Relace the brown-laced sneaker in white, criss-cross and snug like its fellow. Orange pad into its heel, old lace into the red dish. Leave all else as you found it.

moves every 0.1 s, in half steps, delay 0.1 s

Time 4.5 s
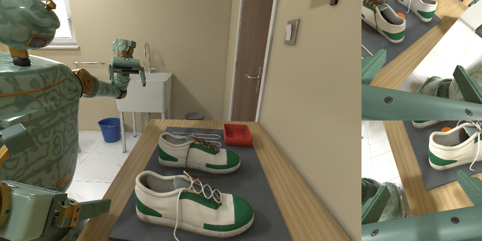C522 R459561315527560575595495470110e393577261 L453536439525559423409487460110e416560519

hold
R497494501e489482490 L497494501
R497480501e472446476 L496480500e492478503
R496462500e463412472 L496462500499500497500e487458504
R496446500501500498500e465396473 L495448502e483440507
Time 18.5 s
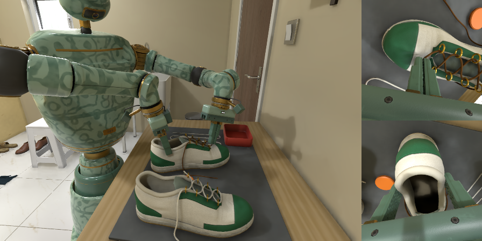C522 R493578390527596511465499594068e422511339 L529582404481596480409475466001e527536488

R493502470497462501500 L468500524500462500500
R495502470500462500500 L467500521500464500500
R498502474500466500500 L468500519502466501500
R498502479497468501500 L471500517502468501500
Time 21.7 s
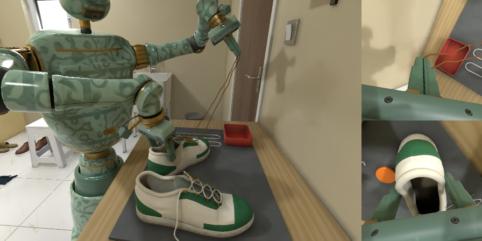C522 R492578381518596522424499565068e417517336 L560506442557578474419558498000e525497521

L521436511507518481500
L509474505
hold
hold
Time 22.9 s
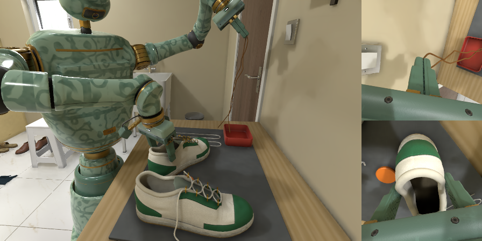C522 R492578381518596522424499565068e417517336 L565493444563572470427568512000e524493521

hold
hold
hold
hold
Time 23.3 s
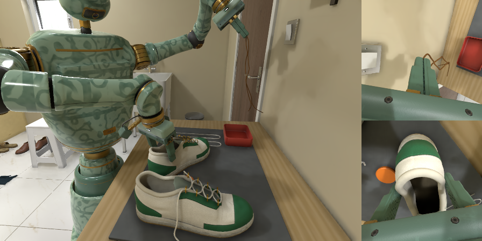C522 R492578381518596522424499565068e417517336 L565493444562572470427568512000e524493521

hold
hold
hold
hold
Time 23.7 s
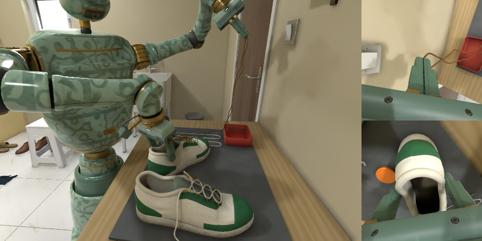C522 R492578381518596522424499565068e417517336 L565493444562572470427568512000e524493521

hold
hold
hold
hold
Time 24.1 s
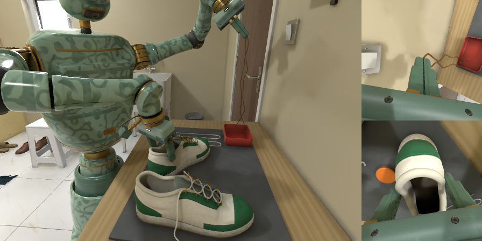C522 R492578381518596522424499565068e417517336 L565493444562572470427568512000e524493521

hold
hold
hold
hold
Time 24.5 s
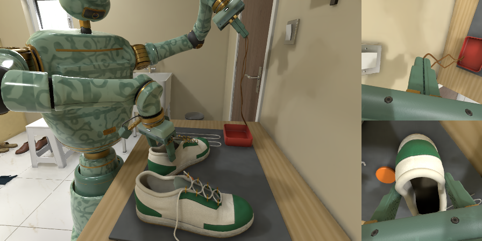C522 R492578381518596522424499565068e417517336 L565493444562572470427568512000e524493521

hold
hold
hold
hold
